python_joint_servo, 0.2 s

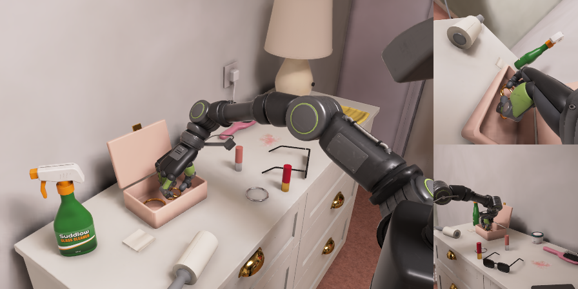R joints 120 28 4 50 27 -68 -101, 591 -240 44, 5 6 -100, 38 92 8, 14, tips 18 30 97, 20 70 98, 6 50 65, -12 47 59, -26 45 54. Torso joints 652. Camera 189 468 652, 33 -80 -50, -92 -38 1
arm.servo_j([2.088, 0.481, 0.069, 0.872, 0.465, -1.191, -1.762])
arm.gripper.move(0.014)
arm.move_thumb(0.018, 0.030, 0.097)
arm.move_index(0.020, 0.070, 0.098)
arm.move_middle(0.006, 0.050, 0.065)
arm.move_ring(-0.012, 0.047, 0.059)
arm.move_little(-0.026, 0.045, 0.054)
torso.move(0.652)

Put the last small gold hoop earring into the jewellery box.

arm.servo_j([2.026, 0.491, 0.093, 0.865, 0.475, -1.154, -1.801])
arm.gripper.move(0.011)
arm.move_thumb(0.019, 0.031, 0.096)
arm.move_index(0.021, 0.067, 0.097)
